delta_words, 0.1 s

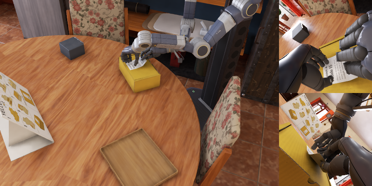R 44 922 1283, -74 67 6, -63 -66 -41, 0, tips 15 43 124, 22 55 125, 4 54 125, -12 50 122, -27 52 110. L -19 926 1253, 0 100 0, 63 -1 -78, 32, tips 15 -24 124, 21 -70 125, 4 -70 125, -13 -71 122, -28 -73 109. Base. Camera 1038, 1 68 73, 100 -2 0

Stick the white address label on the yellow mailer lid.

R right 0 tipaway 0t499508498i499494498m500496498r500500500l500500500 L left 3 down 13 away 6 cw 1 open 1t500500500i500500500m500500500r500501500l500500500 B500500500
